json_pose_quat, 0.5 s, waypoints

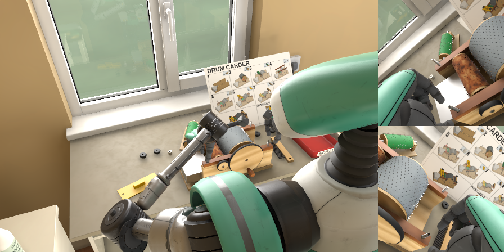R 473 -176 994, -1 -1 -100, 100 -1 -1, 17, tips 15 24 124, 15 69 125, 6 43 74, -10 40 66, -22 39 60. L 471 82 995, 0 2 -100, -100 -2 0, 17, tips 15 -24 124, 16 -70 125, 6 -44 74, -10 -40 66, -21 -39 60. Base. Camera -215 330 1655, 77 -23 -59, -32 -95 -5
{"right": {"position": [0.473, -0.176, 0.994], "rotation": [0.000, -0.710, -0.704, 0.006], "gripper": 0.017, "thumb": [0.015, 0.024, 0.124], "index": [0.015, 0.069, 0.125], "middle": [0.006, 0.043, 0.074], "ring": [-0.010, 0.040, 0.066], "little": [-0.022, 0.039, 0.060]}, "left": {"position": [0.471, 0.082, 0.995], "rotation": [0.005, -0.716, 0.698, 0.007], "gripper": 0.017, "thumb": [0.015, -0.024, 0.124], "index": [0.016, -0.070, 0.125], "middle": [0.006, -0.044, 0.074], "ring": [-0.010, -0.040, 0.066], "little": [-0.021, -0.039, 0.060]}, "base": [0.000, 0.000, 0.000]}

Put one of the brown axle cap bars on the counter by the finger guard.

{"right": {"position": [0.473, -0.169, 0.956], "rotation": [0.000, -0.713, -0.701, 0.006], "gripper": 0.018, "index": [0.015, 0.069, 0.126], "ring": [-0.010, 0.040, 0.067], "little": [-0.021, 0.039, 0.060]}, "left": {"position": [0.473, 0.076, 0.958], "rotation": [0.007, -0.709, 0.705, 0.003], "index": [0.015, -0.070, 0.125], "middle": [0.006, -0.044, 0.075], "ring": [-0.010, -0.040, 0.067], "little": [-0.020, -0.039, 0.060]}}
